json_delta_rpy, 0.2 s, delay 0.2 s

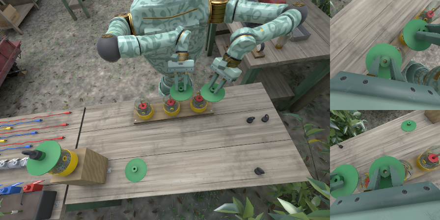R 429 7 1024, 64 -11 -76, -17 -99 0, 27. L 459 151 1025, 24 -41 -88, -87 -50 0, 27. Base. Camera 870 -33 1581, -51 -7 -86, 8 99 -12

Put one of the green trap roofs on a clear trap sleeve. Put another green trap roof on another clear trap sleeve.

{"right": {"position": {"x": 0.7, "y": -23.2, "z": -1.8}, "grip": 0.21}, "left": {"position": {"x": -10.8, "y": -19.6, "z": -2.7}, "grip": 0.21}}
